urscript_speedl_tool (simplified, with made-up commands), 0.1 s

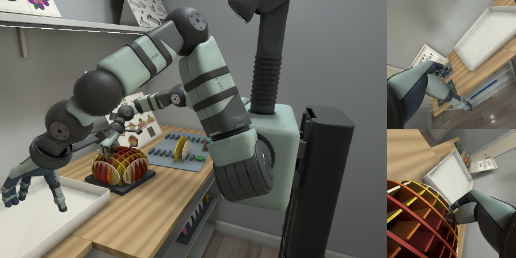R -333 485 1039, -13 99 8, -51 0 -86, 0, tips 13 30 105, 14 44 106, 5 38 52, -8 36 47. L -280 309 453, 0 100 0, 96 0 -27, 81, tips 13 10 103, 18 -89 104, 3 -89 105, -11 -90 102. Base. Camera 607, 1 31 95, 100 -4 0

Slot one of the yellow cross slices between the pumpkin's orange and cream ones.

right: speedl(in_tool([0.000, 0.000, 0.000, 0.00, 0.00, 0.00]), a=5)
right: rq_move(254)
right: set_thumb([0.000, -0.018, -0.001])
right: set_index([-0.004, 0.019, -0.002])
right: set_middle([0.000, 0.000, 0.000])
right: set_ring([0.000, 0.000, 0.000])
left: speedl(in_tool([0.000, 0.000, 0.000, 0.00, 0.00, 0.00]), a=5)
left: rq_move(0)
left: set_thumb([0.000, 0.000, 0.000])
left: set_index([0.000, 0.000, 0.000])
left: set_middle([0.000, 0.000, 0.000])
left: set_ring([0.000, 0.000, 0.000])
set_base([0.000, 0.000, 0.00])
